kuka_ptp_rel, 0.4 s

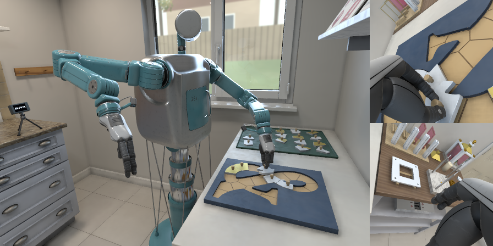R joints 79 143 -91 137 -108 41 -147, 191 -540 258, 0 0 -100, 88 -47 0, 96, tips 15 -12 123, 21 106 124, 4 106 125. L joints 51 27 -75 95 44 -50 13, 449 25 53, 0 0 -100, -60 80 0, 2, tips 15 -35 124, 16 -59 125, 6 -45 65. Torso joints 389. Base. Camera 635 -908 527, -52 80 -28, 84 54 -4

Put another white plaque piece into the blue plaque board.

L: PTP_REL {A1 -0.67, A2 -0.38, A3 -0.19, A4 -1.14, A5 -0.53, A6 0.94, A7 -0.22}
L: GRIP(0.0)
